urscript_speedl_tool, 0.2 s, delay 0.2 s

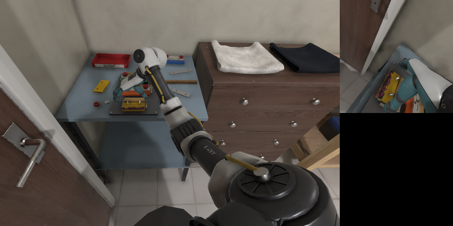R -149 496 524, -2 100 -3, -99 -3 -11, 96, tips 15 -19 119, 21 113 120, 4 113 122, -12 114 117, -29 111 98. Base. Head -39 44. Camera 556, 3 73 68, 100 -4 0

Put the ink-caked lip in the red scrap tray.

speedl(in_tool([0.002, -0.001, 0.050, 0.00, 0.00, 0.00]), a=5)
rq_move(0)
set_thumb([-0.001, 0.021, 0.010])
set_index([0.000, -0.027, 0.016])
set_middle([0.000, -0.031, 0.016])
set_ring([0.000, -0.025, 0.015])
set_little([0.000, -0.026, 0.013])
set_base([0.000, 0.000, 0.00])
set_head([0.00, 0.00])
